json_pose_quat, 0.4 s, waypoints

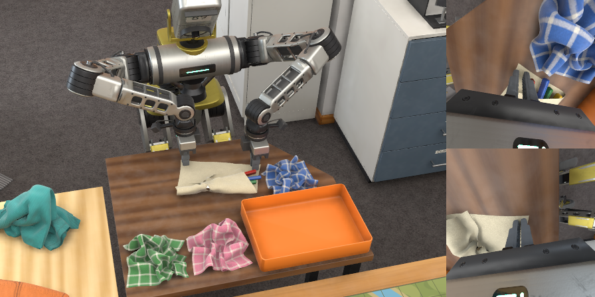R 330 -95 815, 0 0 -100, -100 5 0, 4. L 402 106 814, 0 0 -100, 100 -5 0, 9. Base. Camera 1727 -407 2164, -71 22 -67, 28 96 2
{"right": {"position": [0.330, -0.095, 0.815], "rotation": [0.002, -0.689, 0.725, -0.001], "gripper": 0.004}, "left": {"position": [0.402, 0.106, 0.814], "rotation": [0.001, -0.725, -0.689, -0.001], "gripper": 0.009}, "base": [0.000, 0.000, 0.000]}

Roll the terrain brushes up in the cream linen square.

{"right": {"position": [0.326, -0.101, 0.813], "gripper": 0.007}, "left": {"position": [0.390, 0.102, 0.810], "rotation": [0.001, -0.725, -0.689, 0.000], "gripper": 0.006}}
